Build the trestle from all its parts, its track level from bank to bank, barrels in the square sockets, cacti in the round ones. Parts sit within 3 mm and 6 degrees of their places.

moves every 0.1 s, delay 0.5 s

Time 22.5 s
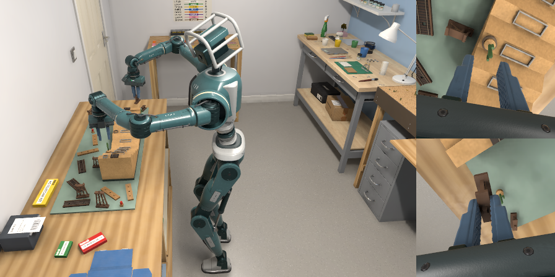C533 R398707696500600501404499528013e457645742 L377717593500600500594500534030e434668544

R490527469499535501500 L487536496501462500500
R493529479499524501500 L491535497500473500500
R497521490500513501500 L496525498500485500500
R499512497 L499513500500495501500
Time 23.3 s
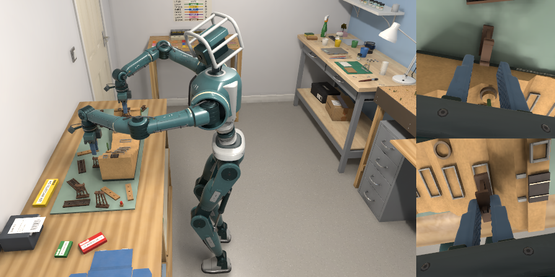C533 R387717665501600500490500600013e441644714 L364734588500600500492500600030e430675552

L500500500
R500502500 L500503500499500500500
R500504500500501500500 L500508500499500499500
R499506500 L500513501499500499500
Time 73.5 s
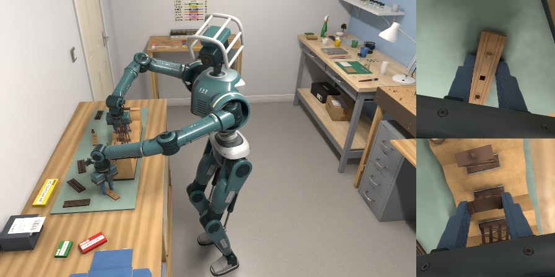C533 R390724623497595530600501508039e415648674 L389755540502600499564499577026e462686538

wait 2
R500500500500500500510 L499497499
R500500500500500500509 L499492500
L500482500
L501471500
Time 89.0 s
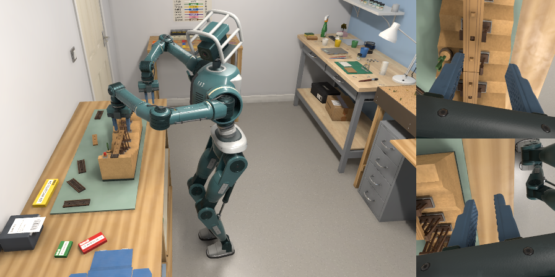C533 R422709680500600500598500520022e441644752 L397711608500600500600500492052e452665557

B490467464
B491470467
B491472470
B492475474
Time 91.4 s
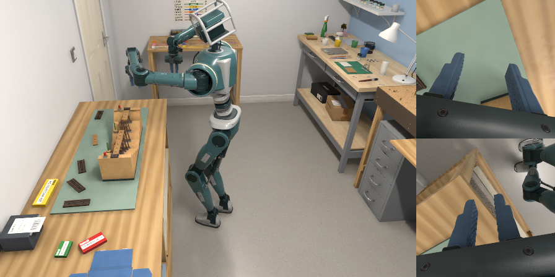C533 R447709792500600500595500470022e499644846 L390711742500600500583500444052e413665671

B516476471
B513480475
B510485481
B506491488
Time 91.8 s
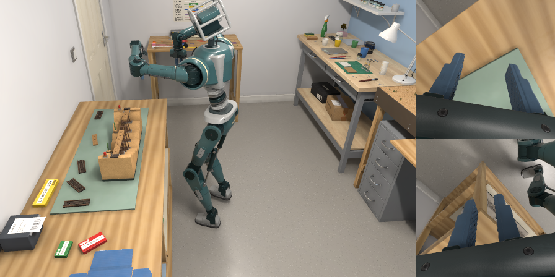C533 R453709820500600500591500457022e512644866 L390711777500600500575500434052e403665703

B503496495
hold
hold
hold
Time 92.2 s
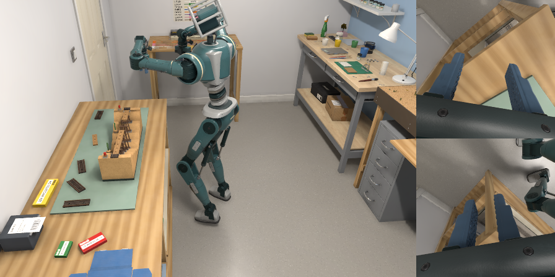C533 R460709838500600500586500449022e522644879 L393711802500600499568500427052e399665727

hold
L498500497500499500500
L494499492500498500500
L486499482500495500500
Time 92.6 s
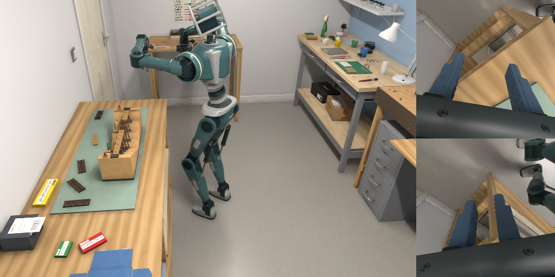C533 R461709843500600500585500447022e525644882 L394711808500600500567500425052e398665733

L478499472500491500500
L470500463500488500500
L465500456500487500500
L464500453500486500500
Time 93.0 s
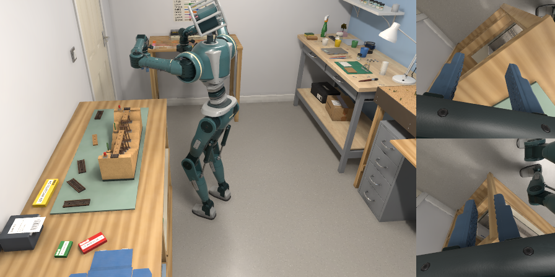C533 R461709842500600500585500447022e525644882 L393711807500600500567500426052e398665732

L464500453500486500500
L464500453500486500500
L463500453500485500500
L463502453499485500500
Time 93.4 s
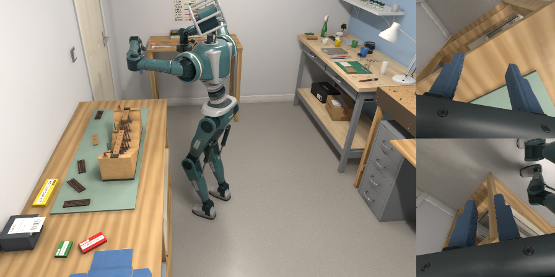C533 R461709843500600500585500447022e525644882 L382711793500600500577500437052e396665722

L463507454499486500500
L463518453500486500500
L463529453500486500500
L463538453500485501500
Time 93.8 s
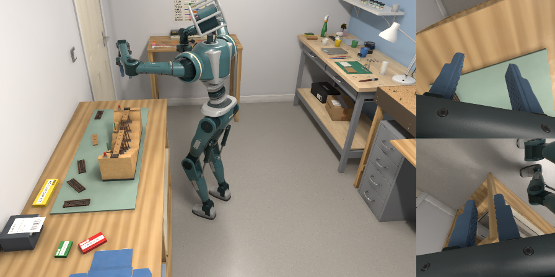C533 R461709843500600500585500447022e525644882 L366711772500600500589500455052e395666705

L464543454500486501500
L465546456500487500500
L467546459500487500500
L475540470500490501500
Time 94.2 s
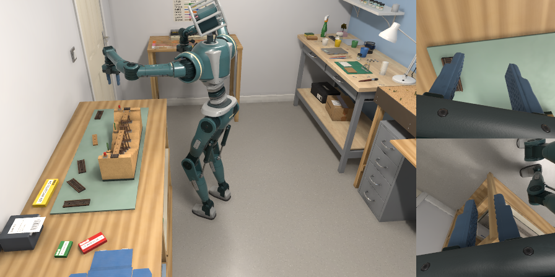C533 R461709843500600500585500447022e525644882 L350717751500600500597500476052e396668694

L484532481499494501500
L492520491499497501500
L497511498
hold
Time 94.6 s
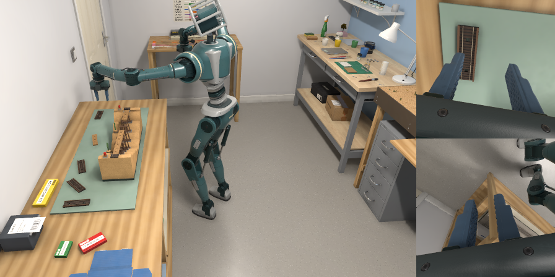C533 R461709842500600500585500447022e525644882 L334736731501600500600499497052e397675691

hold
hold
L500500500
hold
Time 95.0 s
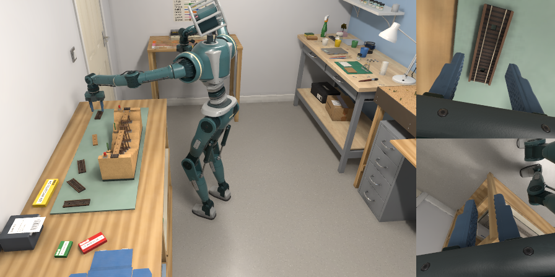C533 R461709843500600500585500447022e525644882 L328748724500600500600500506052e397681696

L500501501
L501503502
L501506503
L501509503499500500500
L501511503
L500512502
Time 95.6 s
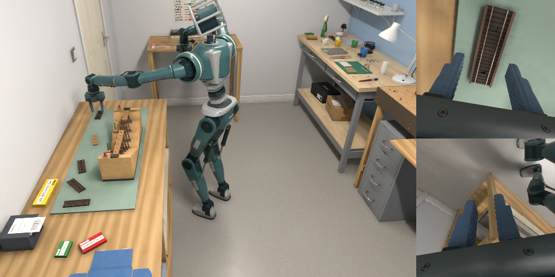C533 R461709842500600500585500447022e525644882 L328748724500600500600500506052e397681697

L500510501
L500507501
L500504500
L500501500
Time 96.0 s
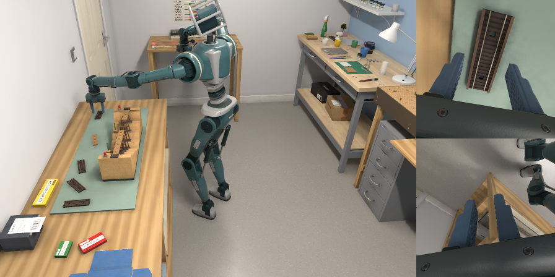C533 R461709842500600500585500447022e525644882 L328751725500600499600500506052e397682698

hold
L500499500499500500478
hold
L500500500
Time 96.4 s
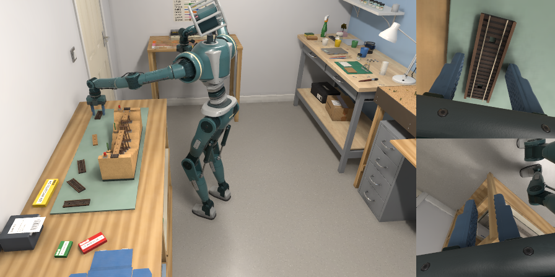C533 R461709842500600500585500447022e525644882 L328755726500600499600500506052e397684700

hold
hold
hold
L500501500501500500494
hold
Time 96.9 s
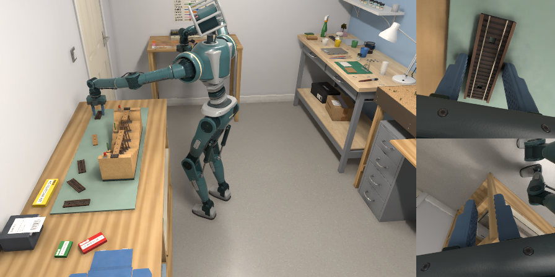C533 R461709842500600500585500447022e525644882 L328755726500600498600500506040e397685700

hold
L500501500
hold
hold
L500498500
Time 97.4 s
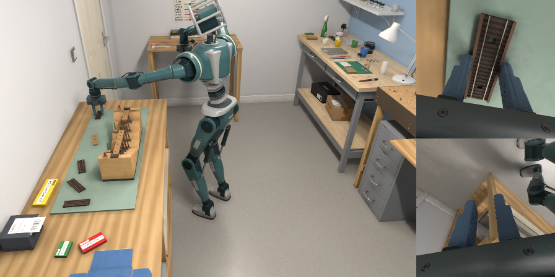C533 R461709843500600500585500447022e525644882 L328755725500600498600500506035e397685700

L500493500
L502482498500500500500
L506471494
L515461485
L524456476
L533453466e522478443
L539453460e529479442
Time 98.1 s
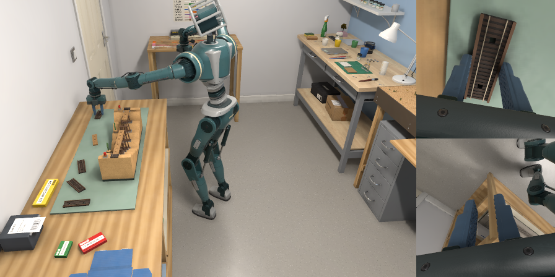C533 R461709842500600500585500447022e525644882 L328754725500600499600500506035e397684699

L542454457501499499500
L543456457
L542463458
L542471457500500499500
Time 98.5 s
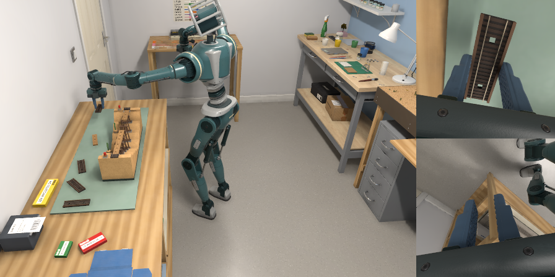C533 R461709843500600500585500447022e525644882 L334738719499600498600501506035e400677683

L542483456
L542492456
L541497458501499500500e548503473
L540500459e549505477
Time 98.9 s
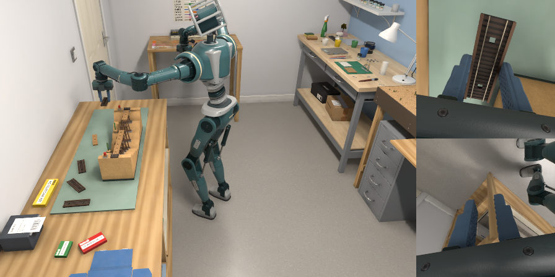C533 R461709842500600500585500447022e525644882 L352718701499600499600501507035e415669659

L536501464e544505484
L528502471e535504491
L517509481
L508515491
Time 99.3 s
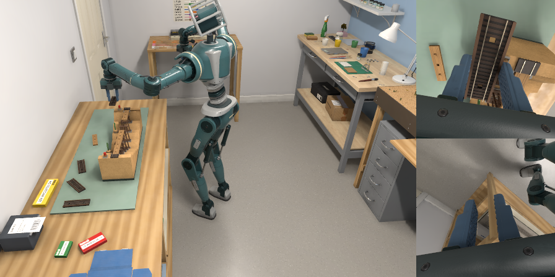C533 R461709842500600500585500447022e525644882 L370709682499600500600501507035e434669643

L503515497
L500510500
L500505500
hold
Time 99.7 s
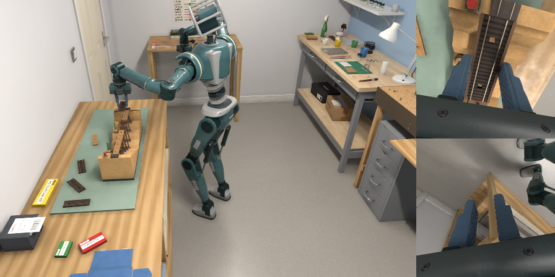C533 R461709842500600500585500447022e525645882 L386709666499600501600501508035e454671635

L500500500
hold
hold
L499500502499500499500
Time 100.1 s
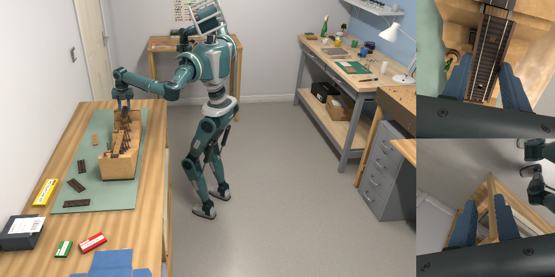C533 R461709842500600500585500447022e525644882 L388715663499600501600501508035e457671635

L499501504
L499502504499500499500
L499504503499500499500
L499507502
L500509500
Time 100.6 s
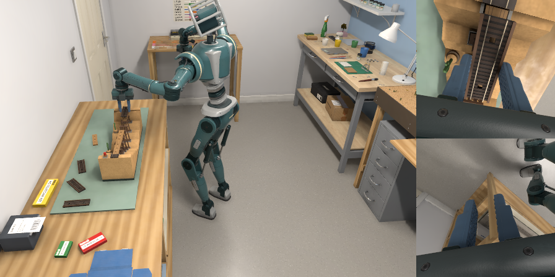C533 R461709842500600500585500447022e525644882 L388716663500600501600500508035e458671635

L500508500
L500505500
L500504500
L500504500
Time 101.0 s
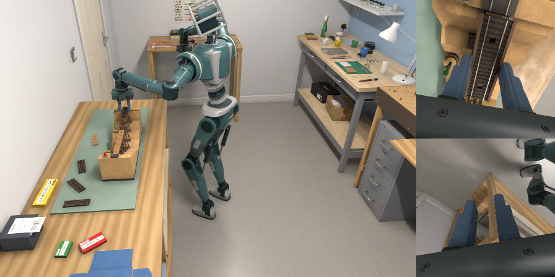C533 R461709842500600500585500447022e525644882 L387717665501600499600499508035e455671635

L500504500
L500503500
L500503500
L500503500500500499500
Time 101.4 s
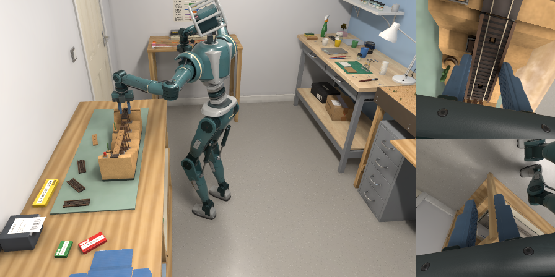C533 R461709842500600500585500447022e525644882 L387720665501600499600499508035e456670635

hold
hold
L499500500500500500500
hold
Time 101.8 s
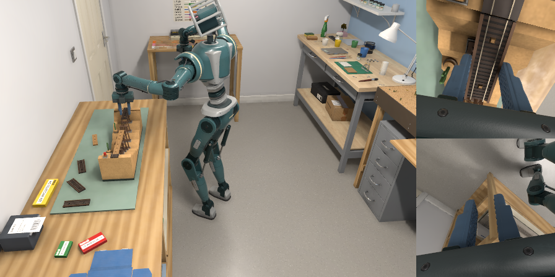C533 R462709843500600500585500447022e525644882 L387721665501600499600499508035e456670635

hold
hold
L500501500500500500510
L500501500500500500509
hold
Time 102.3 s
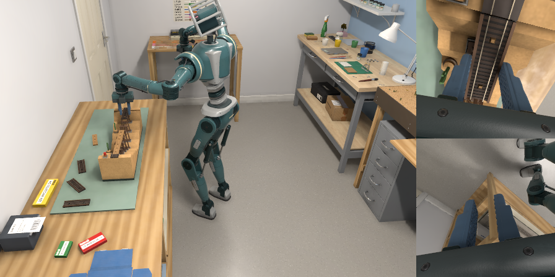C533 R462709843500600500585500447022e525645882 L387721665501600499600499508035e455670635

hold
L500498500
L500495499
L500490499
L500483499500499500500
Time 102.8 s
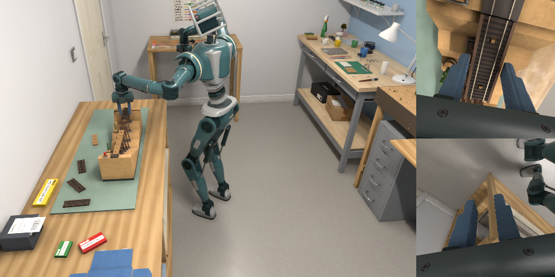C533 R461709843500600500585500447022e525644882 L387721665501600499600499507044e455670635

L495482498500499500497
L484489496500498500500
L471499491500495500500
L456508486500493500500
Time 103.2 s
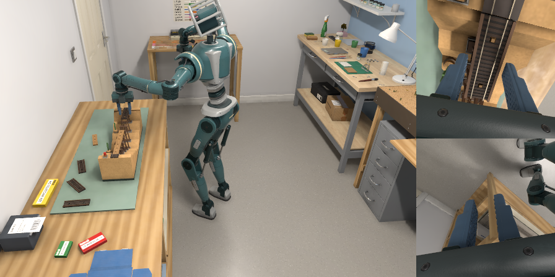C533 R461709842500600500585500447022e525644882 L387720665501600499600499508044e455670635

L445519482501492501500
L439532481501491501500
L441542481500491501500
L449546483499493501500
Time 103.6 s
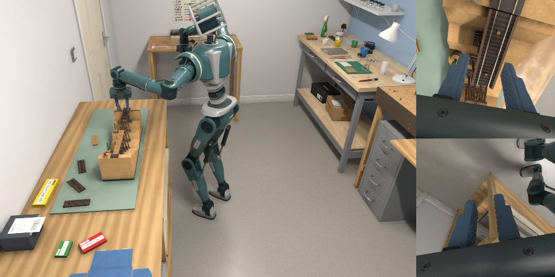C533 R462709843500600500585500447022e525644882 L384714664501600499600499510041e452670636

L459547486499494502500
L473543491499496502500
L486535494499498501500
L495522497
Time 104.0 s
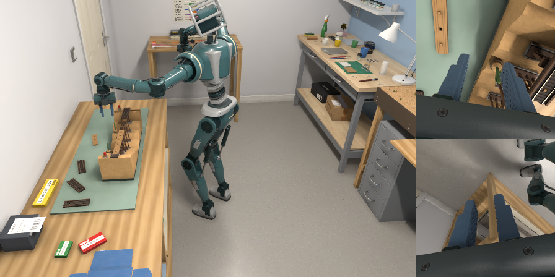C533 R461709842500600500585500447022e525644882 L361722657502600501598498522041e435670643

L498511499
hold
L500501500
hold
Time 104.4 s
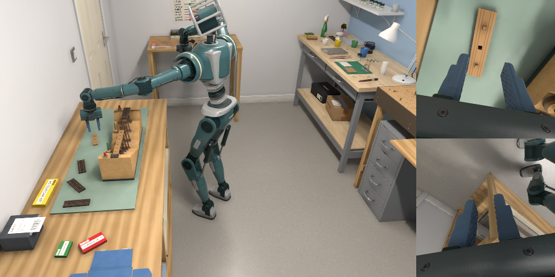C533 R461709843500600500585500447022e525644882 L344742651501600500595499531041e417674656

hold
L500503500
L500507500
L501511501
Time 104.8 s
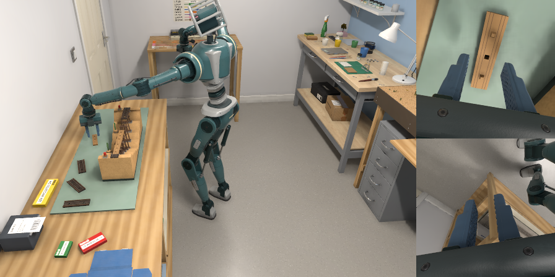C533 R461709842500600500585500447022e525644882 L342748651501600500595500531041e415676659

L501513501500499501500
L500512501
L500509500
hold
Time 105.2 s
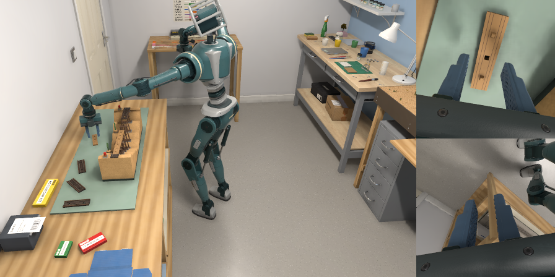C533 R461709843500600500585500447022e525644882 L342749651500600500595500531041e415677659

L500501500
L500500500499500500479
hold
hold
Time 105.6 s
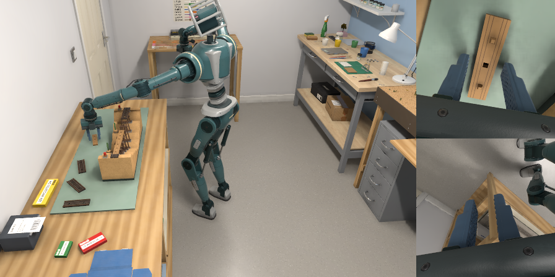C533 R461709842500600500585500447022e525644882 L343754651499600500595501532041e415678659

hold
hold
hold
L500500500500500500494
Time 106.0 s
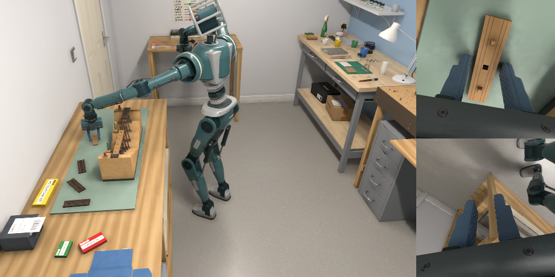C533 R461709842500600500585500447022e525644882 L343755651499600499595501532033e415679659

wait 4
L500496500
L500490500
L500478500
L501467500
L506457498501501500500
L513452496501502499500
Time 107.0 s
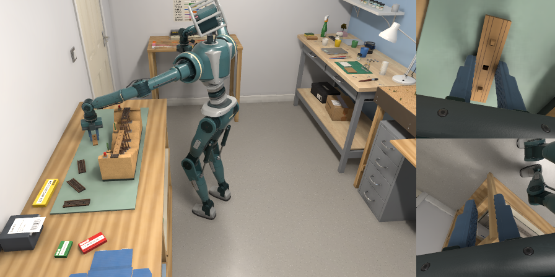C533 R461709842500600500585500447022e525644882 L343755651499600499595501532025e415679659

L529450492500504499500
L544453488500507499500
Re500500500 L555461484500508499500e552496468
L561472483500509499500e556501472
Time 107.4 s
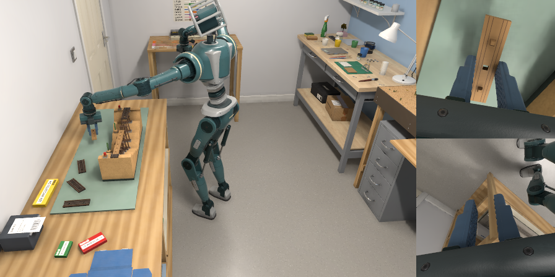C533 R461709843500600500585500447022e525644882 L343744651499600499595501532025e417675657

L562486483500509498500e557503478
L558495484500509498500e554503484
L546499487500507498500e543502490
L533501491500505499500e531501495
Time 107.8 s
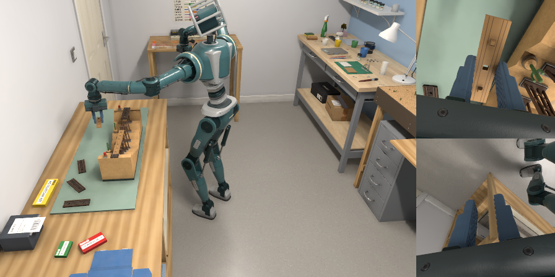C533 R461709842500600500585500447022e525644882 L357722646499600499597501524025e430670645

L518503496501503499500
L506505498
L501504499
hold
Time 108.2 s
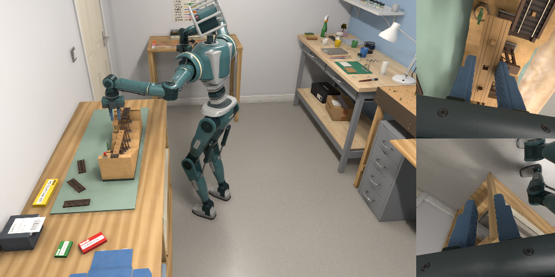C533 R461709842500600500585500447022e525644882 L383716639500600499599500511025e455671635

hold
L500502501
L500504501
L500507500
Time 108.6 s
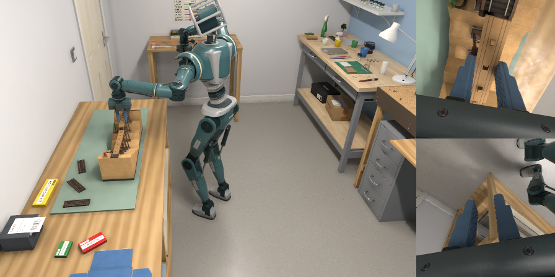C533 R461709842500600500585500447022e525644882 L390717637501600500600499508025e464671634

L500510500
L500509500
L499505500
L500504500
L500506500
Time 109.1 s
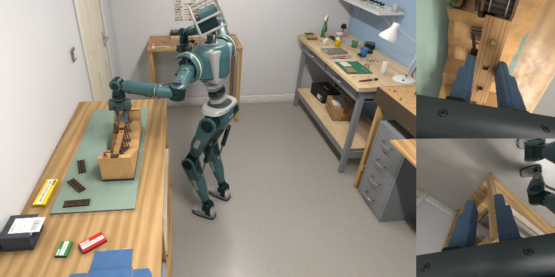C533 R461709842500600500585500447022e525644882 L390719637502600500600498508025e464671634

L499505500
L500503500
hold
hold
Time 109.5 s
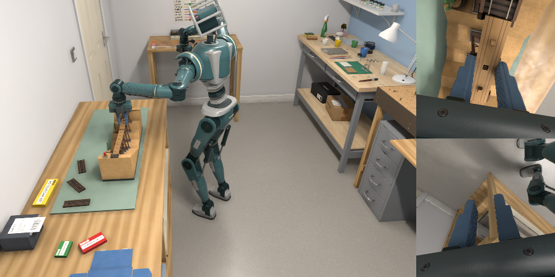C533 R462709843500600500585500447022e525644882 L390722637501600500600499508025e464671633

hold
L500500500500500500500
hold
hold
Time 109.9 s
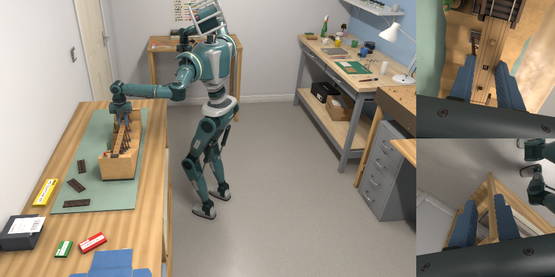C533 R461709843500600500585500447022e525644882 L390723637501600500600499508025e464671633

hold
L500501500500500500510
L500501500500500500509
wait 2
L500498500
L500496500
L500490500
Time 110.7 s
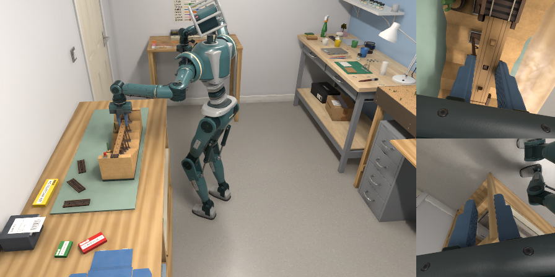C533 R461709843500600500585500447022e525644882 L390723637501600500600499508028e465671633

L500481500
L498476504500500499518
L493480511500498499500
L486488521500496500500
